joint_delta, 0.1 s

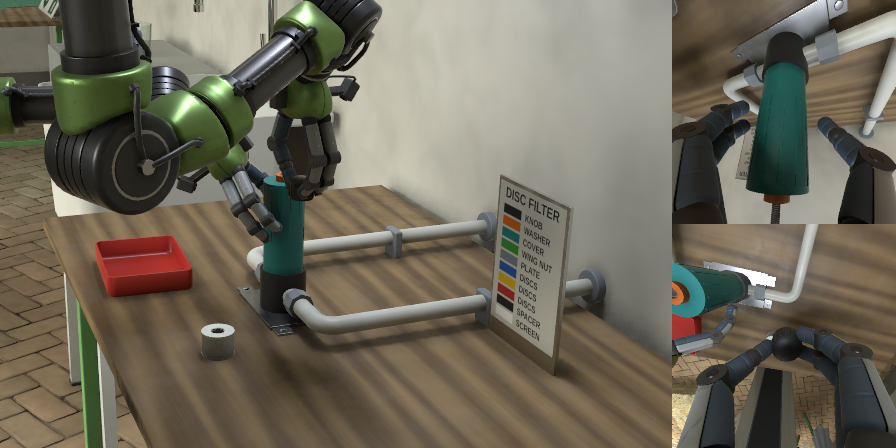R joints -9 -3 120 42 -106 112, 415 -93 234, 0 1 -100, 6 -100 -1, 23, tips 0 -19 144, 12 21 146, -12 21 146. L joints -30 -17 108 -39 -53 -77, 462 38 139, 43 -44 -79, 71 71 0, 75, tips 0 47 145, 12 -45 147, -12 -45 147. Torso joints 733. Base. Camera -310 -1112 594, 58 75 -32, 80 -60 3

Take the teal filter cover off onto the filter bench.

R561432477486565437485t500517493i500485495m500485495 L494517484497496505499t500498500i500502500m500502500 B500500500
